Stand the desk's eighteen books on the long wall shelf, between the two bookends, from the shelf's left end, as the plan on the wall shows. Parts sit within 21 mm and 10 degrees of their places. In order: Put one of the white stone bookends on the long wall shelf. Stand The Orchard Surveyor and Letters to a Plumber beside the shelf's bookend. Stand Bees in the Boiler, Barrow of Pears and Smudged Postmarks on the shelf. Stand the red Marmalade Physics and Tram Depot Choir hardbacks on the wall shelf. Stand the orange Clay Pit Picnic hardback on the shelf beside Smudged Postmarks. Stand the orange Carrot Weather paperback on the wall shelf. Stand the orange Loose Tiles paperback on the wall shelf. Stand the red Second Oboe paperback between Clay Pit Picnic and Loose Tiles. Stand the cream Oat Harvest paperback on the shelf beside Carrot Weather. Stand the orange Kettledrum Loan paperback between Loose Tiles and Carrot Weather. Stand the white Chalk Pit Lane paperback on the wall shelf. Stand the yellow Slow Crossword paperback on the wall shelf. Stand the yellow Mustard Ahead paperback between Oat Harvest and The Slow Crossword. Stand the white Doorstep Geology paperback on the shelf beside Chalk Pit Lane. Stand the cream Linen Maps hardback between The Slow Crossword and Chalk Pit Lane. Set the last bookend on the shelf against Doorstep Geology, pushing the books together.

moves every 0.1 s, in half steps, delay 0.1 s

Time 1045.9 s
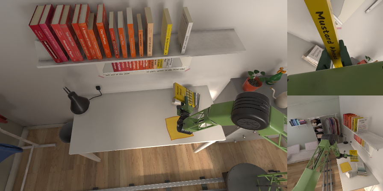C560 R576758403511508599559419500024e611648322

R469414475505494537500
R467416477505494537500
R467412477505494537500
R465406477505496537500
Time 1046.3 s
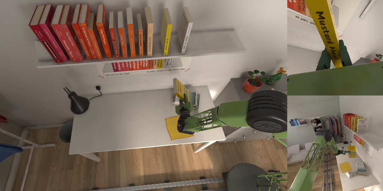C560 R569739398504508600579439502024e615633315

R463402479503496535500
R460398480503494533500
R458394482504496529500
R456394486505496525500
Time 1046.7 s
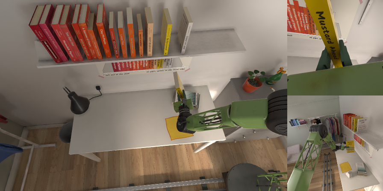C560 R561717394499506600592461504024e621619307

R455396490503496523500
R459394492503496521500
R456394494504498517500
R454396496502498512500
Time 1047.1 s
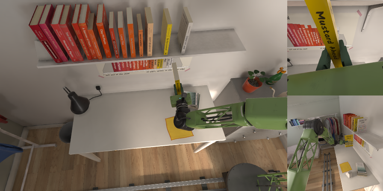C560 R551694392496504600597477505024e627609301

R454396497503498510500
R456394498502498512500
R456396498502498512500
R456396498505498511500
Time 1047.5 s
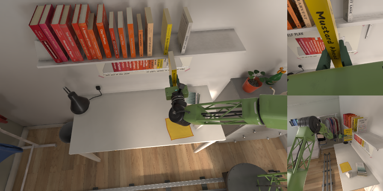C560 R541672391494503600599486506024e632602297

R456394498505496511500
R454396497502496512500
R456400498502498512500
R460406496503498510500
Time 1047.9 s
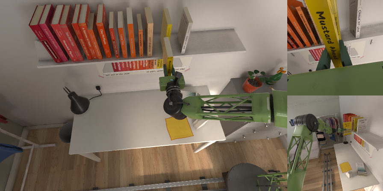C560 R531649391492502600600495508024e634598295

R468426497503498508500
R480448499
R490474501
hold
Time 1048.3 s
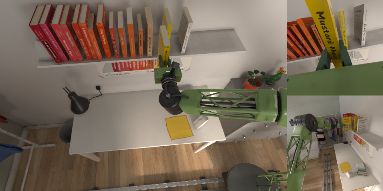C560 R525635391492501600600499508024e634598293

R500498498502500502500
hold
hold
hold
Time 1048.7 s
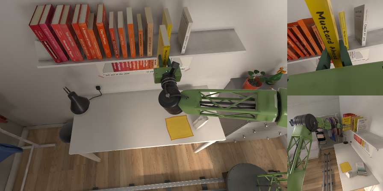C560 R525635391492500600600500508024e634598293

hold
R499500520
R496502544
R494504568
R493506580
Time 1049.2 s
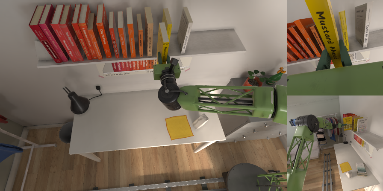C560 R524636397492500600600500508024e634600296

R491506590
R491506594
R491506594
R491506590
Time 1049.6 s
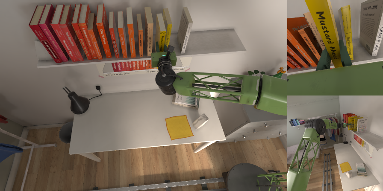C560 R523637417492501600600500508024e631607307

R493514578
R496520560
R497524534
R498524516
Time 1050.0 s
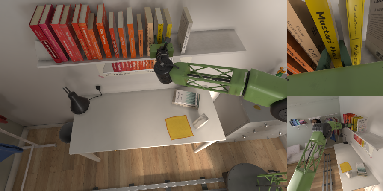C560 R521641432492500600600500508024e628617317

R499516504
hold
R500506500
hold
R500508500498500498510
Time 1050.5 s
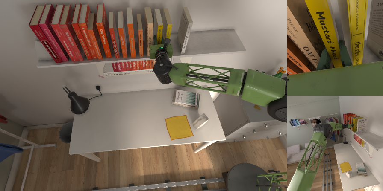C560 R521643433492500600600501508024e627619319

R500506500498500498508
R500502500500500500500
hold
R500498500
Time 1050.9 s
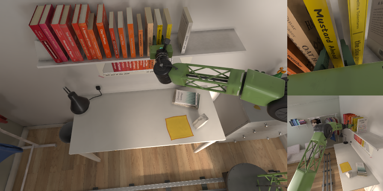C560 R521644433492500600600500508032e627619319

R500498502
R501496496
R503498476
R505498450
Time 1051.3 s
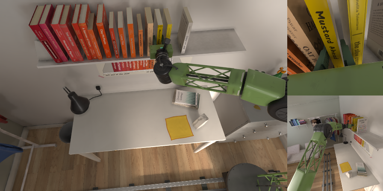C560 R521643433492500600600500508032e627618318

R506498426
R508502414
R511514423498500498500
R514530443499500496500
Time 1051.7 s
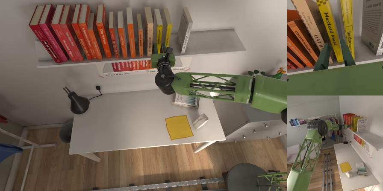C560 R523644416491500600600500509032e629611310

R524556471495502489500
R534578491494502483540
R542590502493500479540
R546598504491500477540
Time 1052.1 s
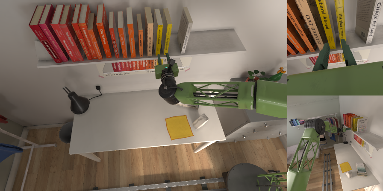C560 R529657411492503600599491509040e631607306

R548600507491502475538
R546602506493502475500
R546600506493502477500
R548600505491502477500
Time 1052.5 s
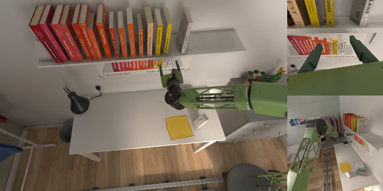C560 R539679412493510599596473509084e631608309

R548602505491500475500
R548602505491500475500
R548600505491502477500
R548598505493502477500
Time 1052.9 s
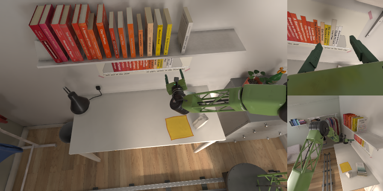C560 R550701413496517598589456511084e629612313

R548600505493502477500
R548600505491502477500
R548600505491500475500
R548600505491500475500
